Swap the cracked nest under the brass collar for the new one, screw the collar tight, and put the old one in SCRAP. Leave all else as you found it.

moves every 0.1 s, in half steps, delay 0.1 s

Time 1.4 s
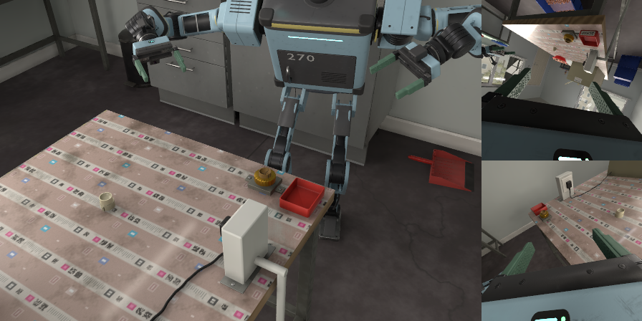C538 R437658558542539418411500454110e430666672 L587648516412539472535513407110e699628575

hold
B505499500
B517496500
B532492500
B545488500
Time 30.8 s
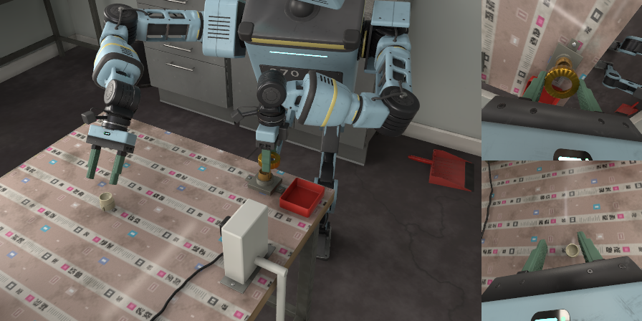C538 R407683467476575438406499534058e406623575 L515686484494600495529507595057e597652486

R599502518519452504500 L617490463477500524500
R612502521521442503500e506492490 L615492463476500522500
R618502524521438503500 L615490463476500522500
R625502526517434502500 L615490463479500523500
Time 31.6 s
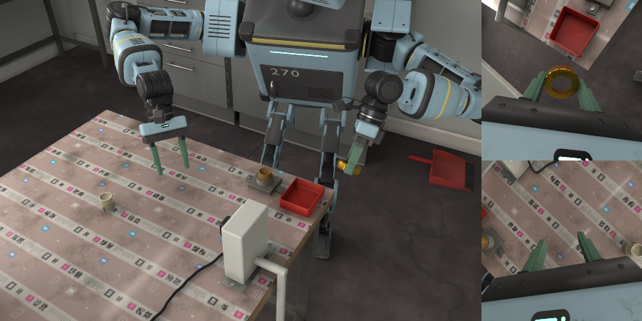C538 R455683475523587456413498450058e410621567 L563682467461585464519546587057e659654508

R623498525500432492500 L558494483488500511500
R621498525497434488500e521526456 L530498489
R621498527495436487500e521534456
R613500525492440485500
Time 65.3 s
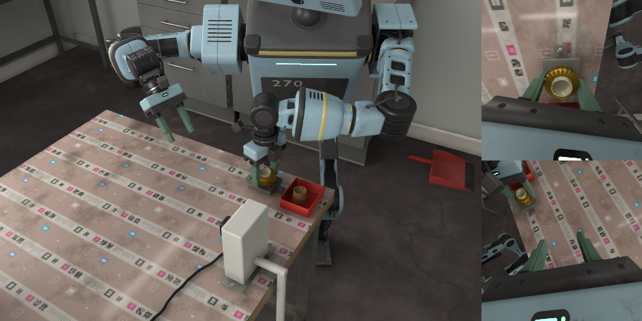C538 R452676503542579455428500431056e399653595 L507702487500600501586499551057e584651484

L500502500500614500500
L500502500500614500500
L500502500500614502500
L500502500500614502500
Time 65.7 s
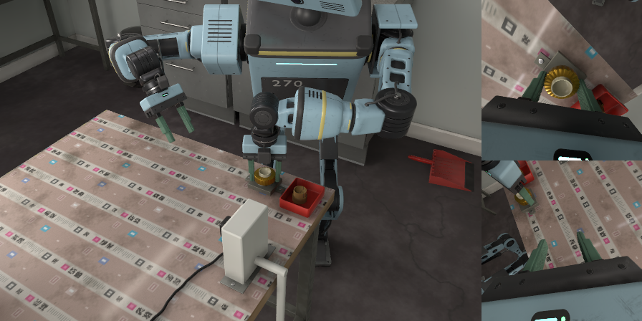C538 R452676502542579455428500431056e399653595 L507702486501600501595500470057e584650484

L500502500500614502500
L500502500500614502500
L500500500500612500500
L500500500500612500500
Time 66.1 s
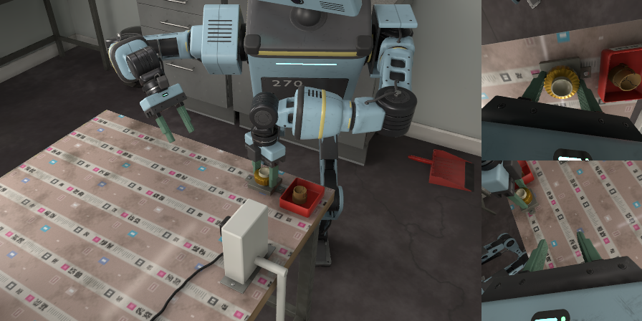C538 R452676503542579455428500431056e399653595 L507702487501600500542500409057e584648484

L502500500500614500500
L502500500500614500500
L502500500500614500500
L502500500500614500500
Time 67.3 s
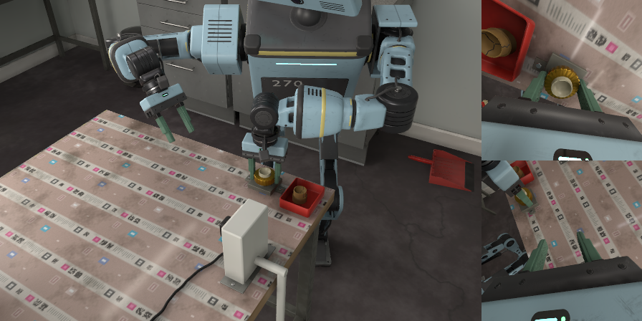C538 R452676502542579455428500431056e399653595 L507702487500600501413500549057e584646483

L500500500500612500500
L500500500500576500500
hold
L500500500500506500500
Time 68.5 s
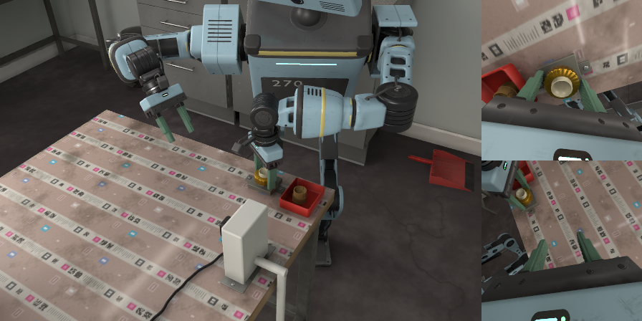C538 R452676502542579455428500431056e399653595 L507702487500600501460499592067e584646483

L500500500500418500500
L500500500500394500500
L500500500500388500500
L500500500500386500500
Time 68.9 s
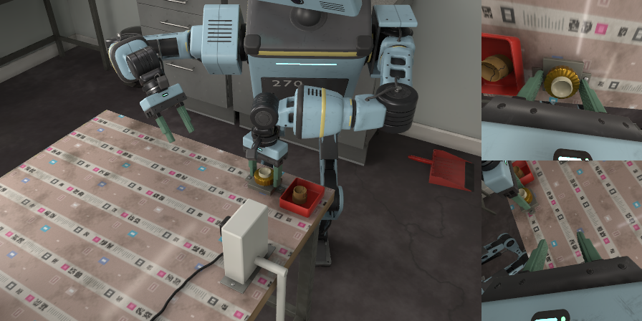C538 R452676502542579455428500431056e399653595 L507702487500600501411500545067e584646483

L500500500500386500500e500496500
L500500500500386500500
L500500500500386500500
L500500500502386500500
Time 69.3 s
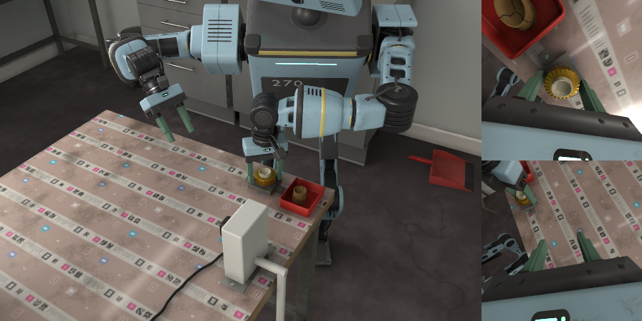C538 R452676502542579455428500431056e399653595 L507702487500600500407500464067e584646483

L500500500500386500500
L500500500500386500500
L500500500500386500500
L500500500500386500500
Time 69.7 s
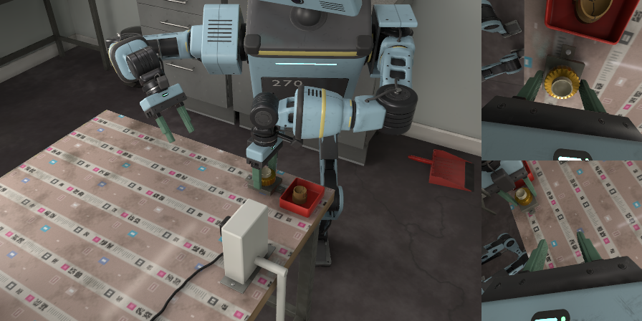C538 R452676502542579455428500431056e399653595 L507702487500600501465501406067e584648484

L500500500500386500500
L500500500500386500500
L500500500500386500500
L500500500500386500500
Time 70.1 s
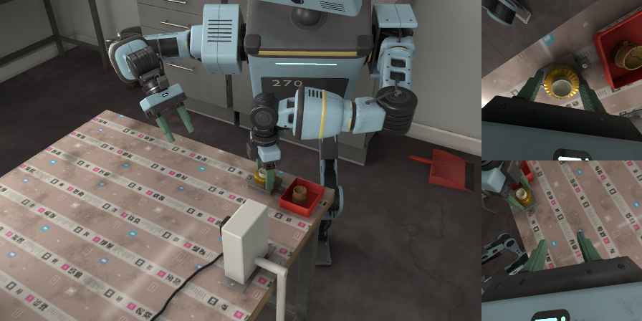C538 R452676502542579455428500431056e399653595 L507702487500600501547501411067e584649484

L500500500500388500500e500500500
L500500500500388500500
L500500500500388500500
L500502500500388500500
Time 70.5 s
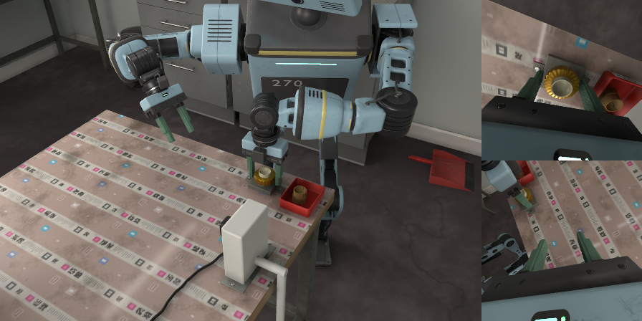C538 R452676502542579455428500431056e399653595 L507702487500600501597500474067e584650484

L500500500500386500500
L500500500502386500500
L500500500502386500500
L500500500500388500500
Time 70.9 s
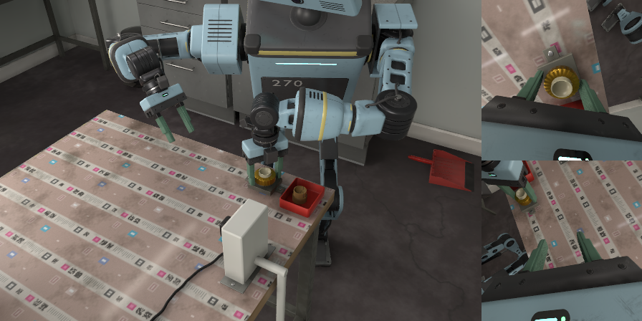C538 R452676502542579455428500431056e399653595 L507703487500600501583499555067e584652484

L500500500500390500500
L500500500500424500500
L500500500500468498500
L500500500
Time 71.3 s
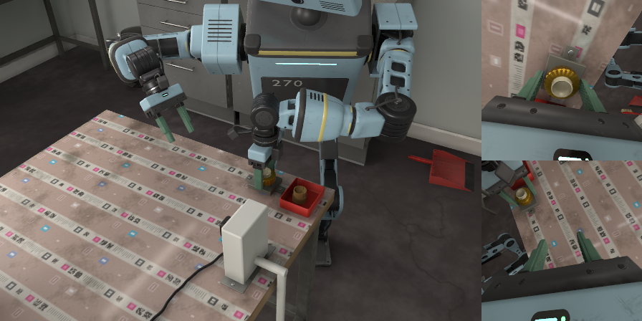C538 R452676502542579455428500431056e399653595 L507702487500600501542499591067e584653484

hold
L500500500500502500478
hold
hold
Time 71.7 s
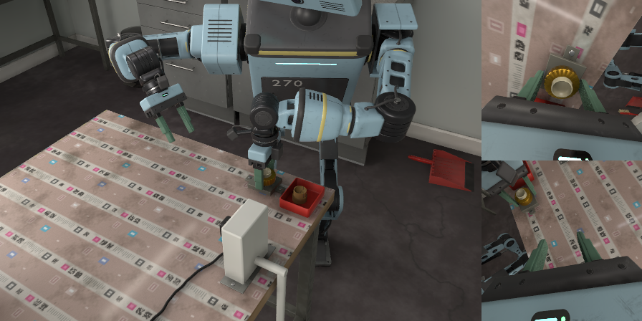C538 R452676502542579455428500431056e399653595 L507702487501600501543499590058e584653484

hold
L500500500500502500500
L500500500500538500500
L500500500500582500500
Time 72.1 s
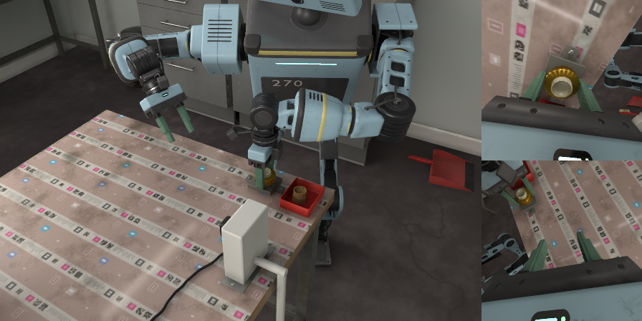C538 R452676502542579455428500431056e399653595 L507703487501600501552499586057e584653484

L500500500500608500500
L500500500500612500500
L500500500500614500500
L500500500500614500500
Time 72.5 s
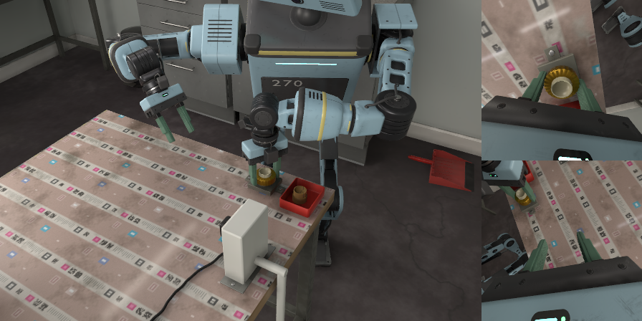C538 R452676502542579455428500431056e399653595 L507703487501600500598499521057e584651484

L500500500500612500500
L500500500500612500500
L500500500500614500500
L500500500500614500500
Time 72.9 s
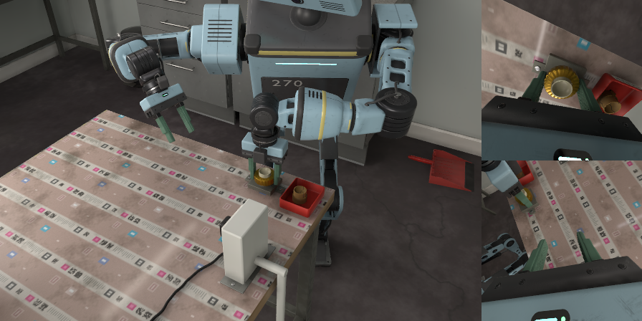C538 R452676502542579455428500431056e399653595 L507703487500600500582500442057e584650484

L500500500500614500500
L500500500500614500500
L500500500500614500500
L500500500500614500500
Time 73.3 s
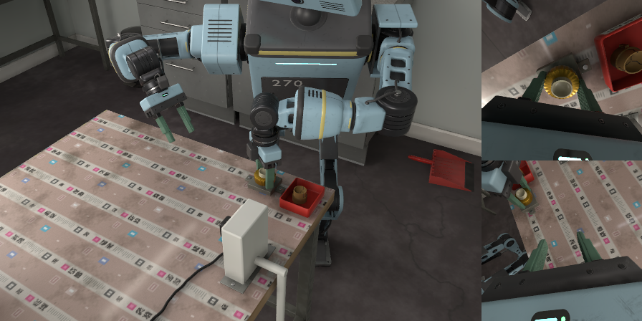C538 R452676502542579455428500431056e399653595 L507703487500600500511500401057e584648484

L500500500500612500500
L500500500500612500500
L500500500500614500500
L500500500500614500500
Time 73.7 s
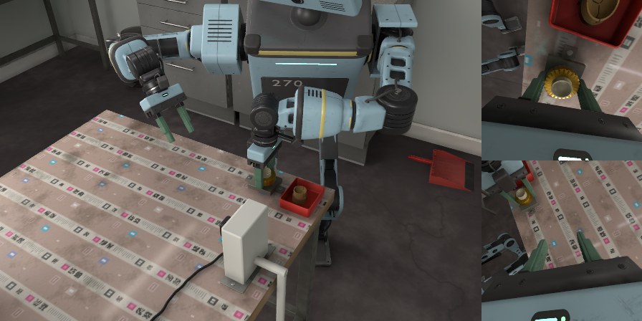C538 R452676502542579455428500431056e399653595 L507703487500600501434501425057e584647484

L500500500500614500500
L500500500500614500500
L500500500500614500500
L500500500500614500500
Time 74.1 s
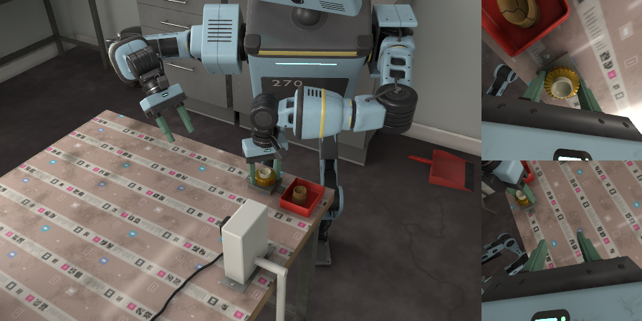C538 R452676502542579455428500431056e399653595 L507703487500600501400500499057e584647483

L500500500500614500500
L500500500500614500500
L500500500500612500500
L500500500500610500500
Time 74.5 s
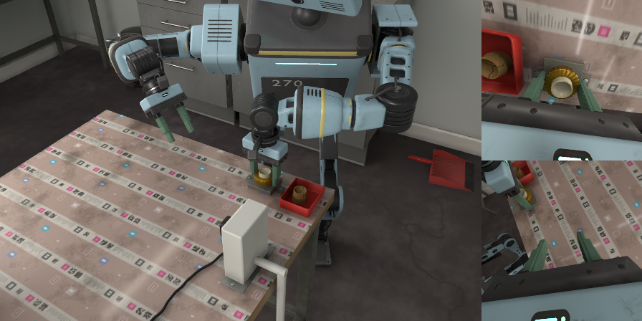C538 R452676502542579455428500431056e399653595 L507703487500600501432500573057e584646483

L500500500500576500500
L500500500500532500500
hold
hold
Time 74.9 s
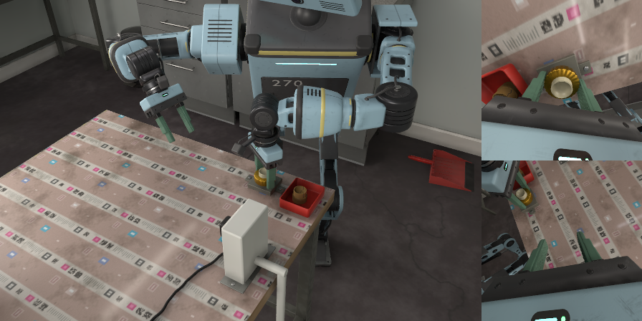C538 R452676502542579455428500431056e399653595 L507703487501600501461500592057e584646483

L500500500500500500510
hold
hold
hold
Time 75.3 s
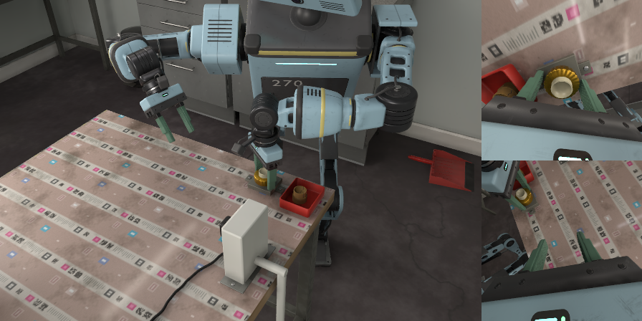C538 R452676502542579455428500431056e399653595 L507703487501600501461500592067e584646483

L500500500500496500500
L500500500500462500500
L500500500500420500500
L500500500500396500500
L500500500500390500500
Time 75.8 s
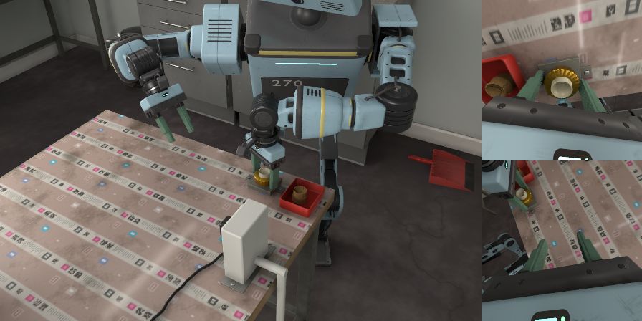C538 R452676502542579455428500431056e399653595 L507703487501600501430500571067e584646484

L500500500500388500500
L500500500500388500500e502496500
L502500500500390500500
L500500500500390500500
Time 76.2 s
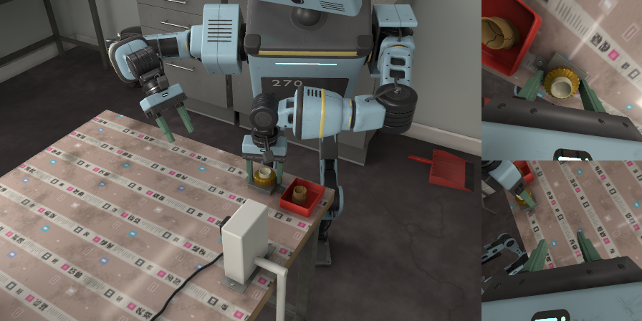C538 R452676502542579455428500431056e399653595 L507703487500600501400500497067e584646483

L500500500500390500500
L500500500500390500500
L500500500500390500500
L500500500500390500500
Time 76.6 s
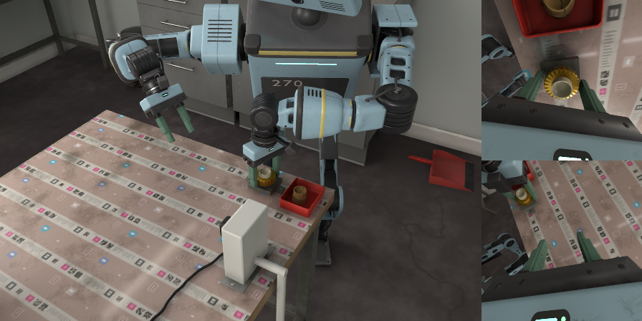C538 R452676502542579455428500431056e399653595 L507703487500600501434501425067e584647484

L500500500500388500500
L500500500500390500500
L500500500500428500500
L500500500500470500500
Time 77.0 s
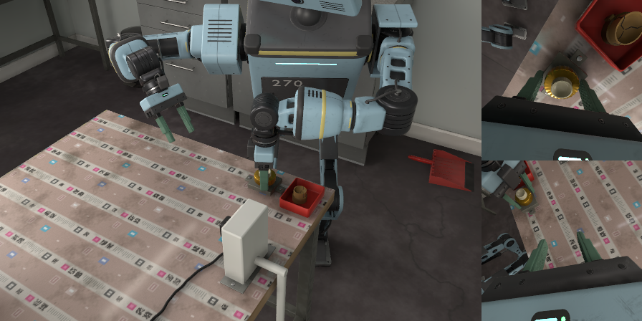C538 R452676502542579455428500431056e399653595 L507703487500600501506501400067e584648484

hold
hold
L500500500500500500478
hold
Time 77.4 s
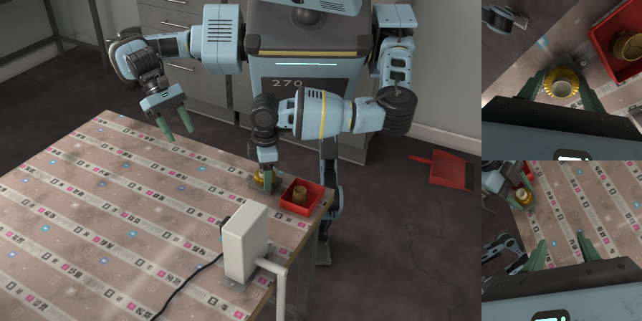C538 R452676502542579455428500431056e399653595 L507703487500600501512501401067e584648484

hold
hold
L500500500500504500500
L500500500500532500500
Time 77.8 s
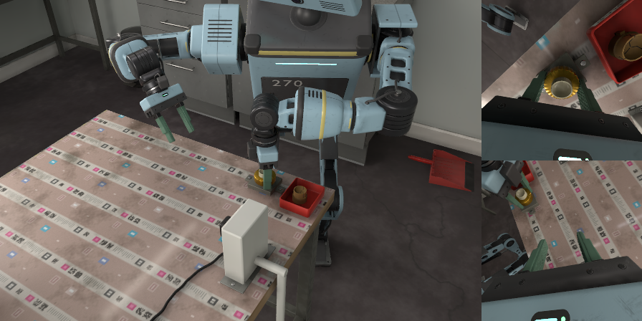C538 R452676502542579455428500431056e399653595 L507703487500600501512501401057e584648484

L500500500500568500500
L500500500500588500500
L500500500500594500500
L500500500500594500500
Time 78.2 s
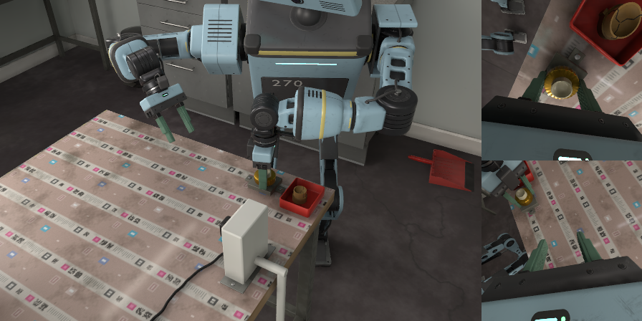C538 R452676502542579455428500431056e399653595 L507703487500600501463501407057e584648484

L500500500500594500500
L500500500500596500500
L500500500500596500500
L500500500500594500500
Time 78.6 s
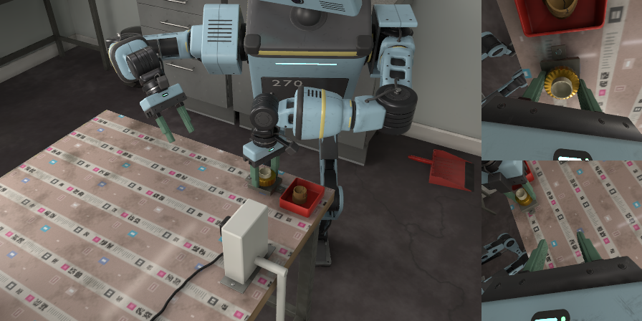C538 R452676502542579455428500431056e399653595 L507703486501600501412501453057e584647484

L500500500500594500500
L500500500500594500500
L500500500500594500500
L500500500500582500500
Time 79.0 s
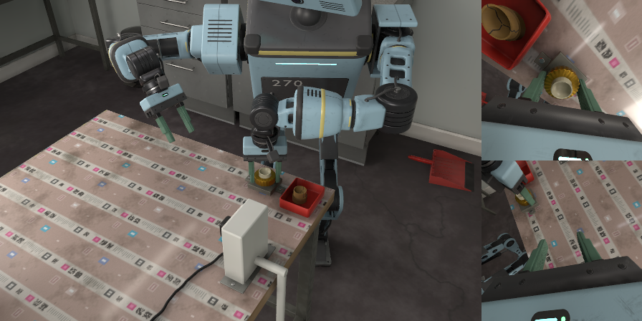C538 R452676502542579455428500431056e399653595 L507703486501600501402500520057e584646484

L500500500500566500500
L500500500500552500500
L500500500500540500500
L500500500500530500500
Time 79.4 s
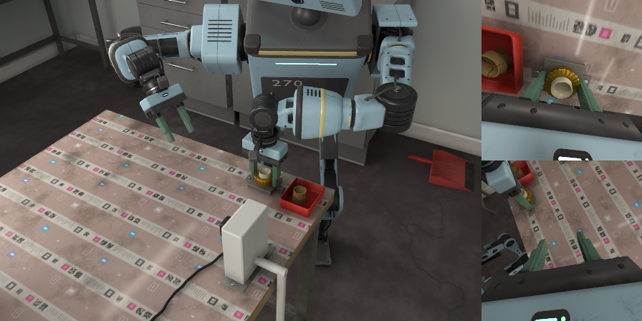C538 R452676502542579455428500431056e399653595 L507703486501600501422500562057e584646484

L500500500500526500500
L500500500500522500500
L500500500500520500500
L500500500500520500500
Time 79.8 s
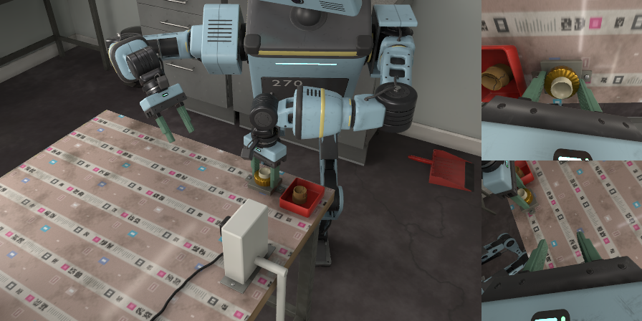C538 R452676502542579455428500431056e399653595 L507703486501600501434500575057e584646484

L502500500500518500500
L502500501500512500500
hold
hold
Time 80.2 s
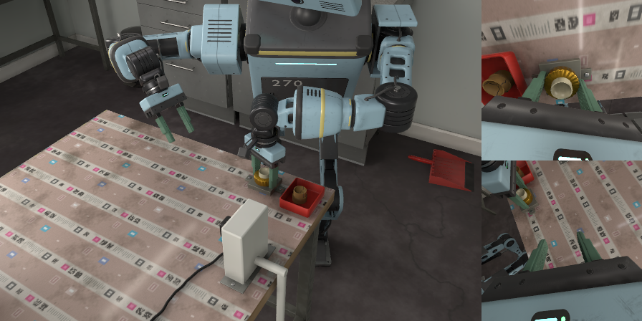C538 R452676502542579455428500431056e399653595 L507703486500600501440500580057e584646483

L500500500500500500500
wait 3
L502500500500500500527
hold
L500500500
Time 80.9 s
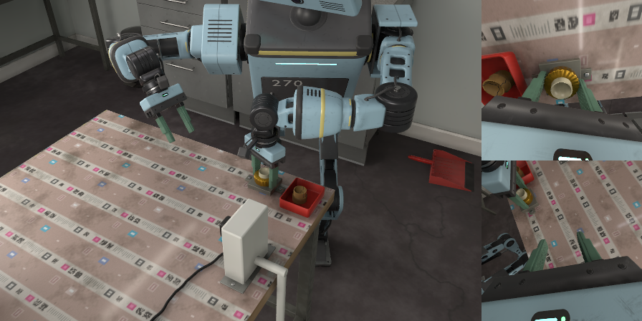C538 R452676502542579455428500431056e399653595 L507703486500600501440500580071e584646483

hold
L500494500
L500476502500504500500
L502456501500504502500
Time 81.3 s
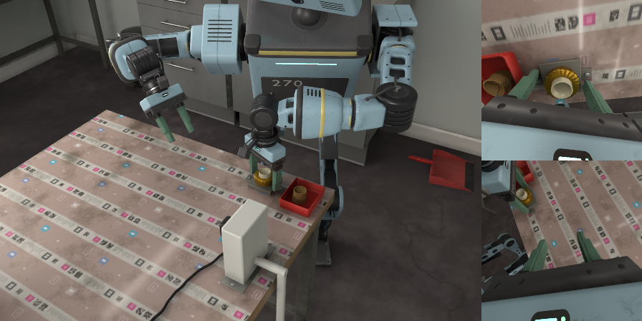C538 R452676502542579455428500431056e399653595 L507702486500600501440500580084e584645483

L512438506500494508500
L523432509500482516500
L540444515501468531500
L556458522502456543500
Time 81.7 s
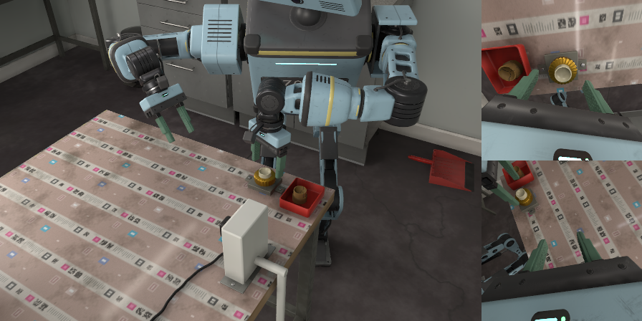C538 R452676502542579455428500431056e399653595 L510689488491600500434494575084e595641481

L563466524501450547500
L561468523501450547500
L556470520502454543500
L552474519503460538500
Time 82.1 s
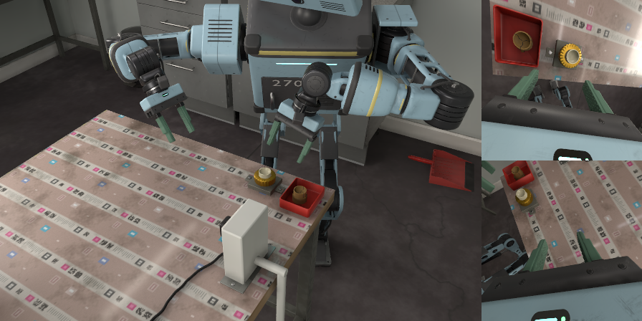C538 R452676502542579455428500431056e399653595 L524682492459591491418468548084e623646483

L540480515501470531500
L527486510501478522500
L513492505501488512500
hold
